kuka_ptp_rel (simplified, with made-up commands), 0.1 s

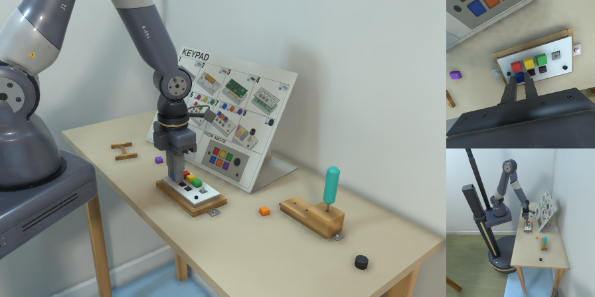R joints 40 39 118 1 23 -15, 305 -200 845, 0 0 -100, -43 -90 0, 18. Torso joints 533. Camera -389 -670 1308, 81 40 -43, 45 -89 1

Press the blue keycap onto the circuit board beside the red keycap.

PTP_REL {A1 0.00, A2 0.43, A3 -0.05, A4 -0.01, A5 -0.36, A6 0.01}
GRIP(8.8)
